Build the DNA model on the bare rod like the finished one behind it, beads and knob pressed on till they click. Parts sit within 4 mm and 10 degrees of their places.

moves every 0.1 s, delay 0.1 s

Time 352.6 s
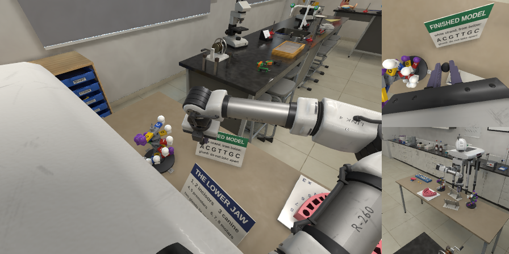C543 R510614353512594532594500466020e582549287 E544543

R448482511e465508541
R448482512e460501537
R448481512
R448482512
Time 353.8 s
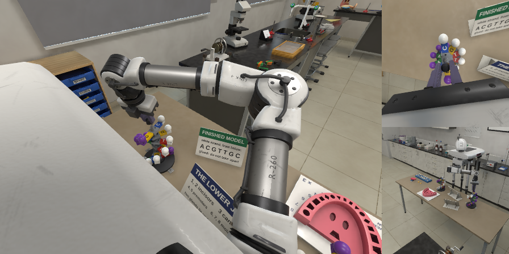C543 R464600364511594533594500466020e542545317 E544543

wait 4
R501501503500500500490
R501503505
R501509507
R501513507
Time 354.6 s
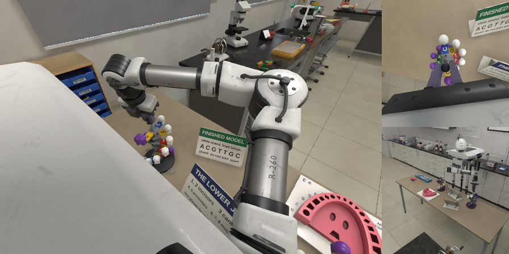C543 R464600365511594533594501467020e542546317 E544543

R501513504
R501511501
R500509500
R500507500
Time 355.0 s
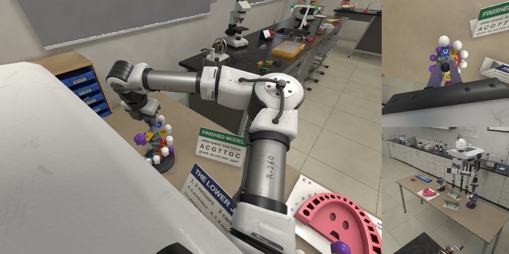C543 R465605367511594533594500467020e542548318 E544543

hold
R500502499
hold
hold
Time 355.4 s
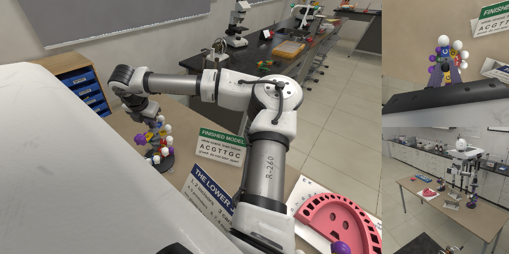C543 R465607367511594533594501467020e542549318 E544543

R500502499
R500505499
R500509499
R500514499
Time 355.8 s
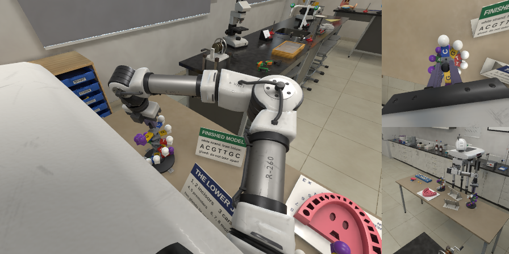C543 R465607368511593534594501466020e542549318 E544543

R500517499
R500519499
hold
hold
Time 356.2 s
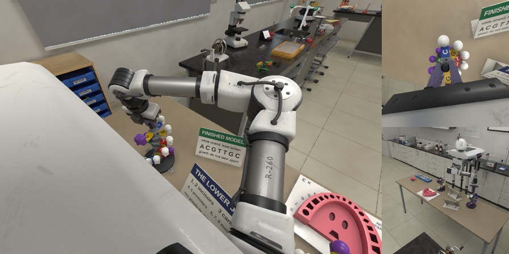C542 R465608368511593535594501466020e542549319 E544543

hold
hold
R500519499
R500520499
R500520499
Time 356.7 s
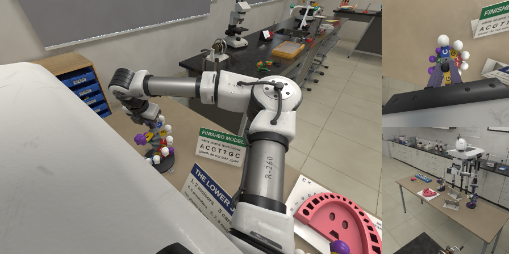C542 R465608368512593535594501466020e542550319 E544543

hold
hold
R500514499
R500510499
R500505499
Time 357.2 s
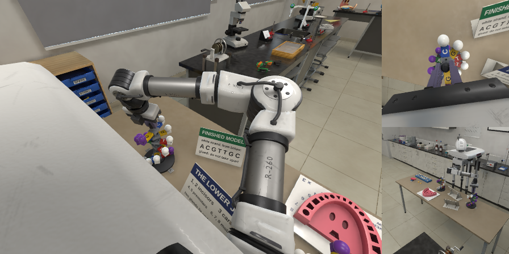C543 R465608368512593535594501466020e542550319 E544543

R500501499
R500500499
hold
hold
R499500499499500500509
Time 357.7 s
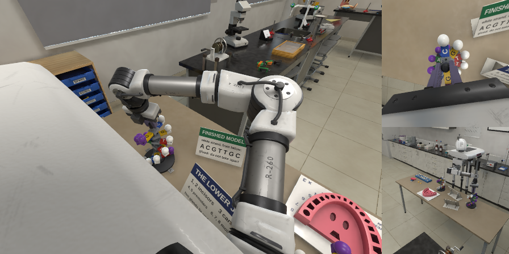C543 R465608367511594534594501466020e542549318 E544543

hold
hold
hold
R500497499499500500509
R500495500499500500509
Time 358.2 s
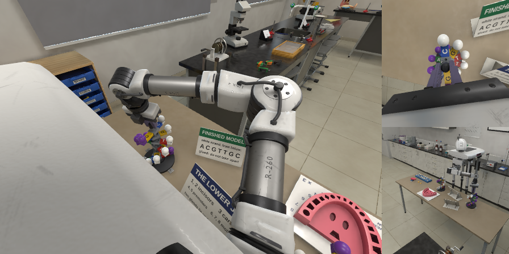C543 R465608367511594533594500466020e542549318 E544543

R500492500500500500509
R500490500501500500509
R500491500501500500509
hold
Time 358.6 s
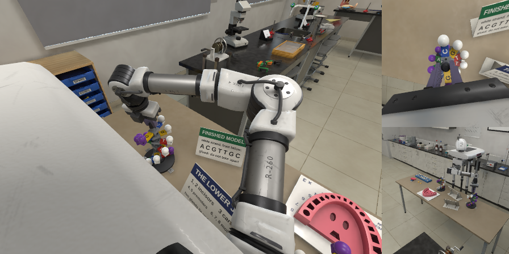C543 R465607367512594532594500467021e542549318 E544543

hold
hold
hold
R500499499500500500515
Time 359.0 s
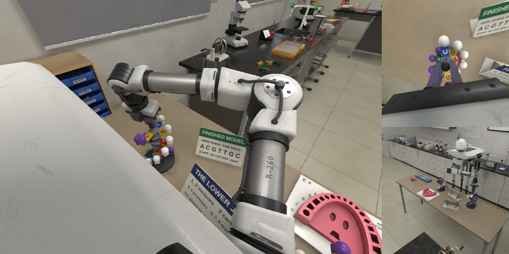C543 R465606367511594532594500467021e542548318 E544543

hold
hold
hold
R500500500
R500496500
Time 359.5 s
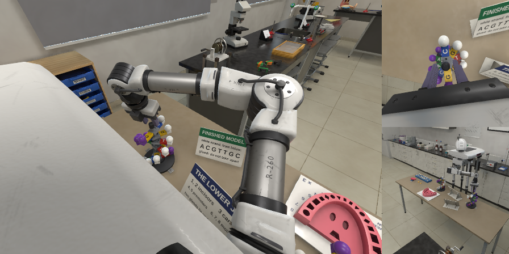C543 R465606367511594533594500467036e542548318 E544543

R499489500
R499479499
R499469498
R499460496
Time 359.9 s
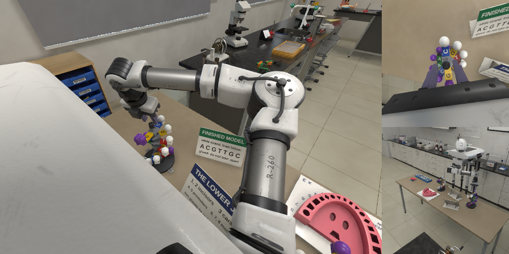C543 R464601367511594532594500467036e541546317 E544543

R498456494e497491497
R498458492e496499501
R498465493e496497500
R499475495e496493498
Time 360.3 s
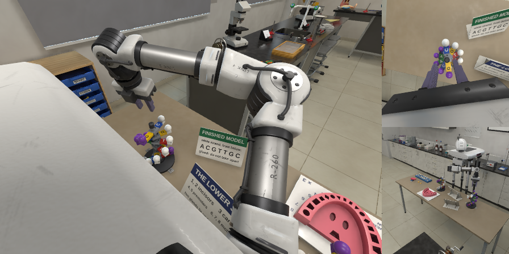C543 R464584365511594532594500467036e540542316 E544543

R499484497
R499493498
hold
hold
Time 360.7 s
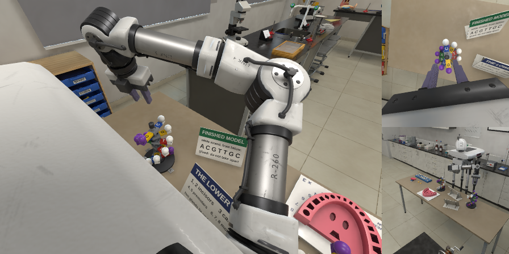C543 R463576363511594532594500467036e539540315 E544543

hold
hold
hold
hold
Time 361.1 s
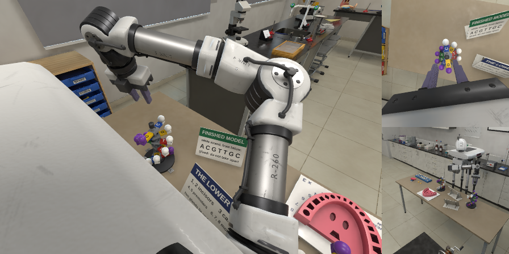C543 R463576363511594532594500467036e539540315 E544543

hold
hold
hold
hold
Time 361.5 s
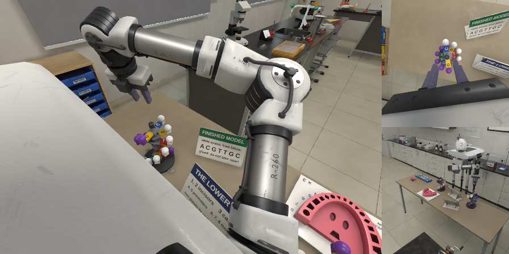C543 R463576363512594532594500466036e539540315 E544543

done
